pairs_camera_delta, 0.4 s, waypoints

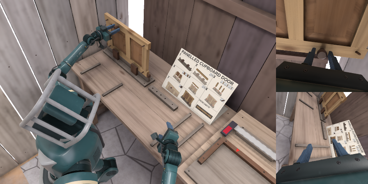R 130 187 1093, -3 -36 93, 46 -83 -31, 67. L -149 -427 1498, 75 -49 44, -65 -63 42, 42. Base. Camera 1170, 1 -66 -75

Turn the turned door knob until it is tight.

R: position x=+0 y=+0 z=+0 | L: position x=+0 y=-1 z=+1 rotation rx=+16.9 ry=-10.9 rz=+9.7 grip=-21 | base forward=+0 left=+0 turn_left=+0.0
